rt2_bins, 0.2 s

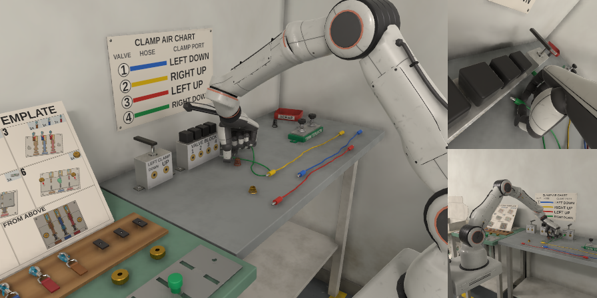R 750 -123 -4, 0 -1 -100, 48 -88 0, 0, tips 24 53 153, 27 80 155, 9 62 93, -14 58 83, -30 58 75. Base. Camera -45 627 479, 69 -62 -38, -67 -74 0

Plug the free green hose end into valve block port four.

0 127 128 138 128 128 126 255 128 128 128 128 128 128 128 128 127 128 128 127 128 129 126 128 128 128
